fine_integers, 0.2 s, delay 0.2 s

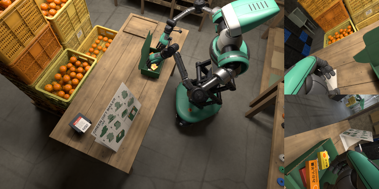R 490 -124 169, 38 -5 -93, 3 100 -4, 28, tips 15 25 124, 21 69 125, 4 69 125, -13 69 122, -27 71 109. L 540 193 347, 1 -1 -100, -100 -1 -1, 31, tips 15 -24 124, 21 -70 125, 4 -70 125, -12 -71 122, -28 -73 109. Base. Camera 559 982 1409, 3 -46 -89, -100 -9 1
49003,-12366,16902,330,27543,-679,2838,1534,2525,12418,2087,6865,12524,400,6860,12484,-1260,6944,12166,-2742,7140,10943,53982,19277,34741,22294,-22129,130,3102,1544,-2389,12407,2096,-6975,12538,421,-7007,12547,-1207,-7125,12185,-2765,-7299,10926,0,0,0

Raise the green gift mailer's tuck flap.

48997,-12410,16899,332,27544,-679,2812,1541,2480,12428,2084,6836,12534,402,6903,12495,-1263,6938,12169,-2748,7204,10943,53993,19204,34743,22297,-22133,133,3088,1552,-2357,12413,2094,-6992,12542,420,-6971,12500,-1209,-7119,12188,-2772,-7322,10926,2087,4952,-1769
